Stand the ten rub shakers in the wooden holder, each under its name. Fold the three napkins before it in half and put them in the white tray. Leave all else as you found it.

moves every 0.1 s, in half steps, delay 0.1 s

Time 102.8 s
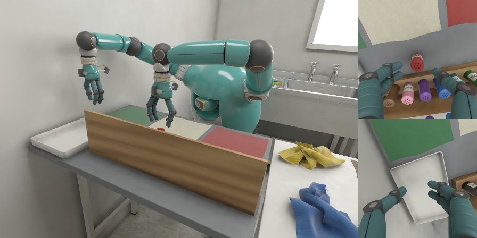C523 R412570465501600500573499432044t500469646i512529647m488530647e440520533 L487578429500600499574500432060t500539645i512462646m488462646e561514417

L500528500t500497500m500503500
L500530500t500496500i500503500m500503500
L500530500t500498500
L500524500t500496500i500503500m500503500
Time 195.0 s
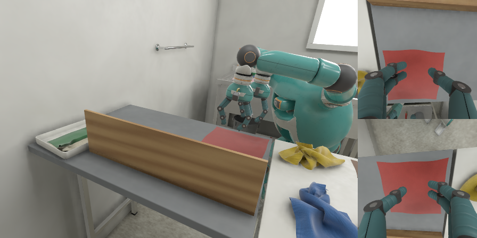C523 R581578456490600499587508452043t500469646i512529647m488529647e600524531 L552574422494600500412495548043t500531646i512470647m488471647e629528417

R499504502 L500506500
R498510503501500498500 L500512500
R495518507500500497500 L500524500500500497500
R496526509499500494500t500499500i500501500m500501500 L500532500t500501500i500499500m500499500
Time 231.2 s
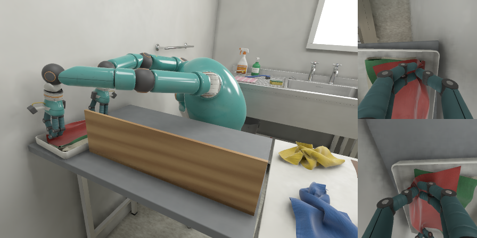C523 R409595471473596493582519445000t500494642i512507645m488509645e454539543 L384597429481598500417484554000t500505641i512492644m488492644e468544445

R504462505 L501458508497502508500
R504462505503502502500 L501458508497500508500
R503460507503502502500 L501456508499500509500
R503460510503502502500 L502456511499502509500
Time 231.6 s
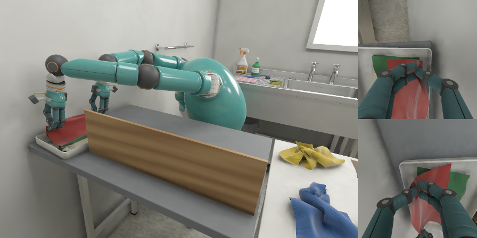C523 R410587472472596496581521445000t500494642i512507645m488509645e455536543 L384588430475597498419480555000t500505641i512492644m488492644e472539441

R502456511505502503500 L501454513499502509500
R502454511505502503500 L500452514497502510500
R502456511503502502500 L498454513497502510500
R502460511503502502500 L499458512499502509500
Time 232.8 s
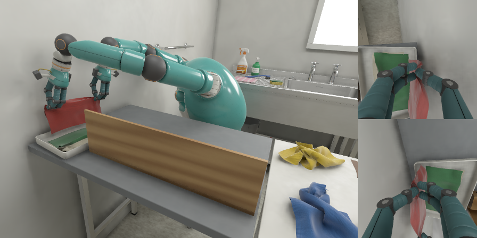C523 R411571476468595501579528445000t500494642i512507645m488509645e459528543 L383570435463593497423472557000t500505641i512492644m488492644e478531437

hold
hold
hold
hold
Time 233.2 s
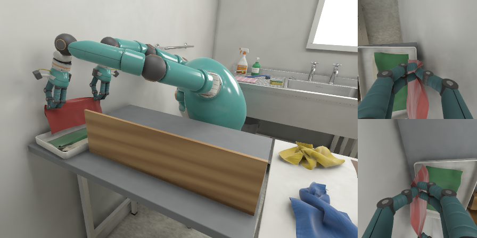C523 R411571476468595501578528445000t500494642i512507645m488509645e459528543 L383570435463593497423472557000t500505641i512492644m488492644e478531437

hold
hold
hold
hold
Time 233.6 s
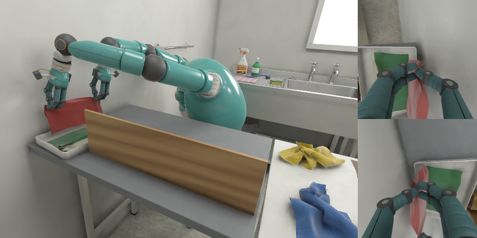C523 R411571476468595501579528445000t500494642i512507645m488509645e459528543 L383570435463593497423472557000t500505641i512492644m488492644e478531437

hold
hold
hold
R497500498497500500500 L498500496
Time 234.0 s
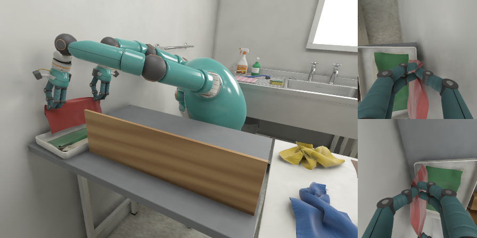C523 R411571476468595501579528445000t500494642i512507645m488509645e459528543 L383570435463593497423472557000t500505641i512492644m488492644e478531437

R493500493496500502500 L494500491
R491500489495500504500 L491502489
R490502486492500504500 L489502485
R489500487493502503500 L490502486
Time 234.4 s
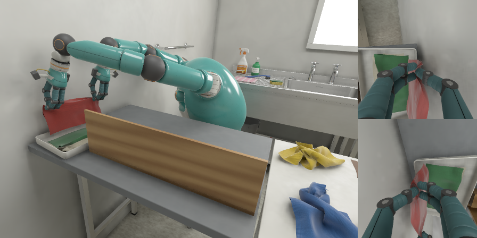C523 R410571474466594499578527444000t500494642i512507645m488509645e459529542 L382571434463593497423472557000t500505641i512492644m488492644e477531438

R490502490496502502500 L491504489499502502500
R495508494 L492510494
R497512498499500502500 L494516498
R497518500 L497520500
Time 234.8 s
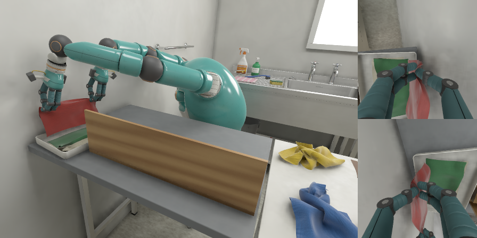C523 R408572472465594496577527442000t500494642i512507645m488509645e460531541 L381572431463593497424471558000t500505641i512492644m488492644e475532440

R498520499 L498522499
R505520496 L503520495501498498500
R510516493500498497500 L510518493
R514512490 L517514490500500497500
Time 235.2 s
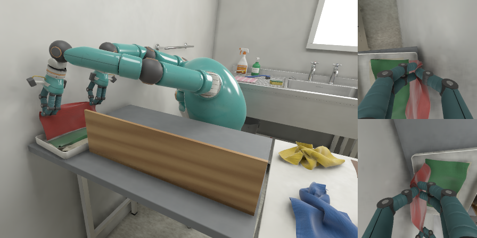C523 R408576472464593496577527442000t500494642i512507645m488509645e458531542 L380576431463593497423472557000t500505641i512492644m488492644e476534439

R521514488500500497500e510500490 L520514485501500496500
R522516486500500497500 L522516483502498494500
R522518486498498496500 L522518486
R522522486499498494500 L522522486501500496500
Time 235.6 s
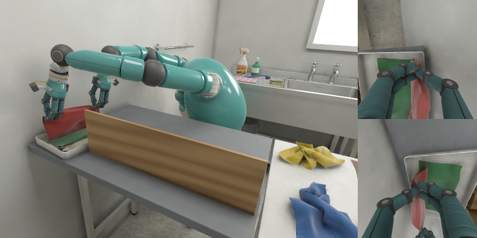C523 R412579469466594495578525443000t500494642i512507645m488509645e460532541 L385579428466594497422474557000t500505641i512492644m488492644e478535435

R523522485499500494500 L523524485502500494500
R526524484 L524526483502500494500
R525526486500500497500 L524528483502498494500
R525528486499498494500 L523530485500498493500e513500489
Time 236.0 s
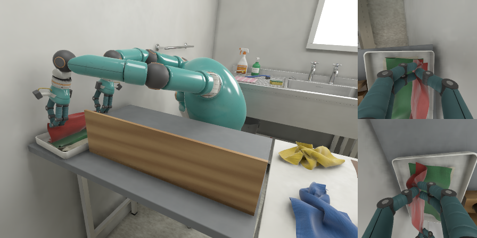C523 R417584466470595494579522443000t500494642i512507645m488509645e461535539 L390585425470595498421476556000t500505641i512492644m488492644e482537431

R523526485 L523528485500500493500e510502490
R522524486498500496500 L522526486500500493500
R521524488 L520526485502498494500
R518520488498498499500 L516520487502498494500
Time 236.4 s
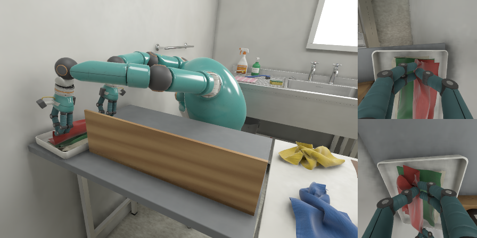C523 R422590463473596493580519443000t500494642i512507645m488509645e462538537 L395591422475597498419480556000t500505641i512492644m488492644e484538429

R518516488498498499500 L515518489501500496500
R514512490 L515514489501500496500
R513510492500500497500 L514512490
R513508492 L511510491501500498500
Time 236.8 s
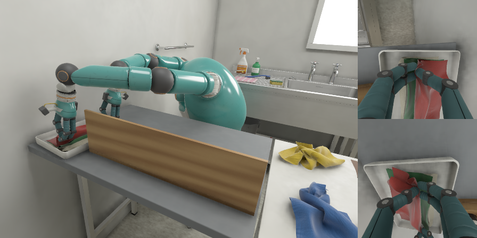C523 R426593460474596492581518444000t500494642i512507645m488509645e463539536 L399595419478598499418482555000t500505641i512492644m488492644e486539427

R510506493498500499500 L510510493501500498500
R506504495498500499500 L509506494501500498500
R504504498 L505504496
hold
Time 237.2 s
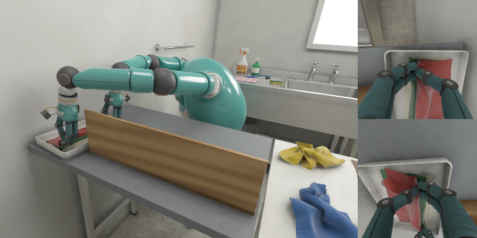C523 R428595459475596491581516444000t500494642i512507645m488509645e464541535 L401597418480598500418483555000t500505641i512492644m488492644e488540426

R501500498
hold
hold
R501500498498500499500 L500500497
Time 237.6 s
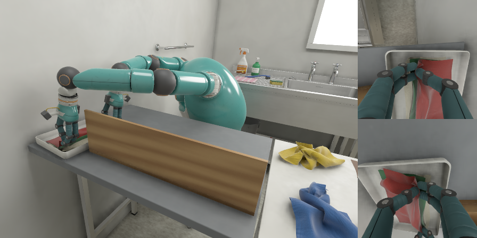C523 R428595459475597491581516443000t500494642i512507645m488509645e465541535 L401597417480598500418483555000t500505641i512492644m488492644e488540425

R503498495497500500500 L502498494501500498500
R503498492496500502500 L503498490
R504496488494498501500 L501498488500500497500
R505496486494498501500 L502500487
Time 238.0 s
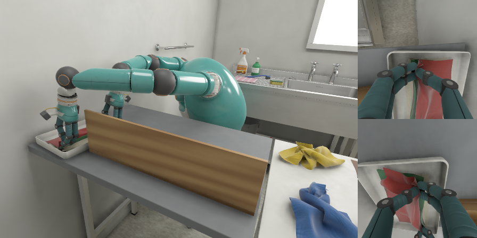C523 R429595458475596490581515443000t500494642i512507645m488509645e465540535 L402597416480598500418483555000t500505641i512492644m488492644e488540426

R504498488494500501500 L504498488
R504498491494500501500 L503498490
R503498492 L501498491500500497500
hold
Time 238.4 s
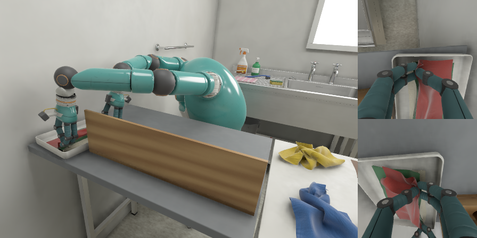C523 R430594455474596486581513443000t500494642i512507645m488509645e464540535 L402596414481598500418484555000t500505641i512492644m488492644e487540426

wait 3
Rt500516491i500486493m500485493
Rt500515492i500487494 L501500498t500484492
R503498500t500510495i500491496m500490496 L504500498t500490495i500511496m500510496
R504496498498500499500t500498500i500501499m500499499 L504500498t500503501i500499500m500499500
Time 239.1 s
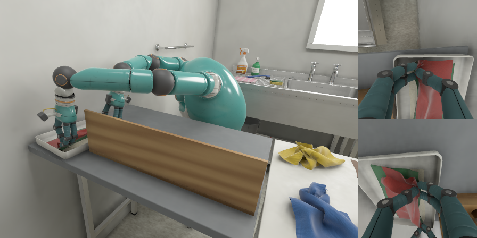C523 R430594454474596485581513443000t500494642i512507645m488509645e465540535 L403596413483598500418486555000t500505641i512492645m488492644e486540427

R504496498t500489503i500509501m500507501 L504498498498500499500t500512504i500492502m500492502
R501496498t500489503 L504498498t500513504m500491502
R501494498498500499500t500486503i500512502m500511502 L504498498t500515503i500488501m500488502
R504494498t500493501i500505501m500506501 L505496496500500497500t500507501i500495500m500494501
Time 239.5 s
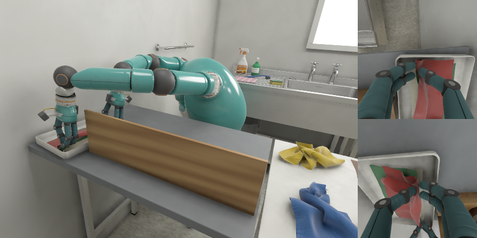C523 R430593454475596485581512443010t500486644i512513646m488513646e465540535 L403596413483599499418486555010t500513644i512486646m488487646e487540426

R503492500498498499500t500494500i500505500m500506500 L507492497t500505500i500495500m500495500
R503488500500498497500i500504500m500504500 L506490499500498497500t500503500i500497500m500497500
R503484500i500503500 L504486498498498499500
R504484501498500499500t500498500i500503500m500503500 L503482500498500499500t500502500i500497500m500497500
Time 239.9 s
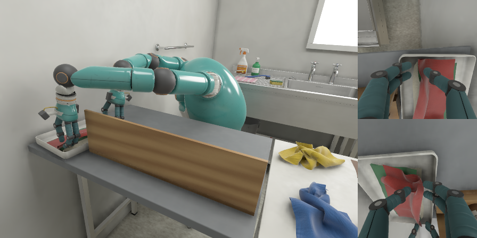C523 R431592454476596483582510444025t500478645i512520646m488520646e464539536 L405595412485599499417488554025t500522645i512480646m488480646e487539426

R499480504498500499500 L502476501m500498500
R493478510t500498500i500502500m500502500 L495474507t500502500i500498500m500498500
R488476514e490478515 L493470510
R484474518t500498500i500502500m500502500e484474518 L492468511503500500500t500502500i500498500m500498500
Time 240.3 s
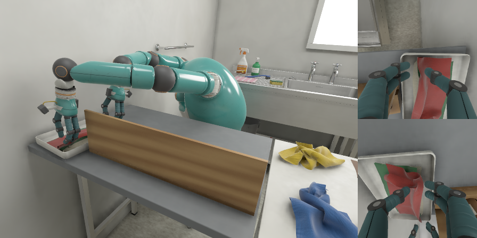C523 R431587455477596483582509444030t500476645i512523646m488523647e463536537 L405590412485599498417489555030t500524645i512477646m488477647e487537427

R484474518m500501500e484478518 L491468513
R483478517m500501500e487484515 L492472514502500501500
R486484512t500499500 L495478511502500501500
R491490509 L495484507
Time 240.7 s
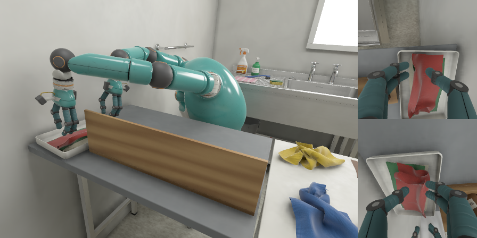C523 R428582459477596483582509444033t500474645i512525646m488524647e460531541 L403583415485599499417488554033t500526645i512475646m488475647e485535429

R495494504 L498492503
hold
hold
hold
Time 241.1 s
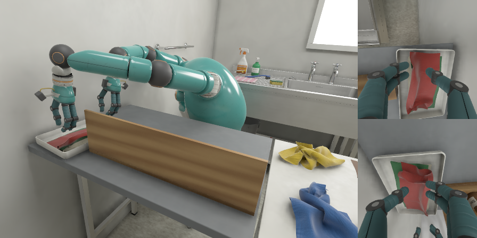C523 R426580460477596483582509444034t500474645i512525646m488525647e459530542 L402581416485599500417487554033t500526645i512475646m488475647e484534430

R490506507502500504500
R477512515501502508500m500499500
R463520525502502511500t500501500
R451526531502504514500
